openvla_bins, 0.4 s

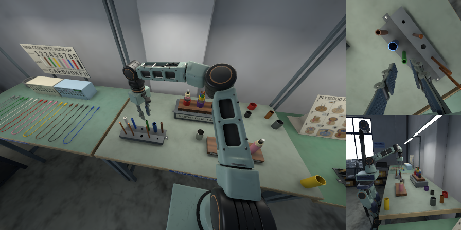R -167 -2 702, 1 68 74, -58 60 -55, 33. Base. Head 10 48. Camera 1554, 0 -67 -74

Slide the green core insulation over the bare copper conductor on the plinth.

126 128 128 128 128 128 61 128 128 128 128 128
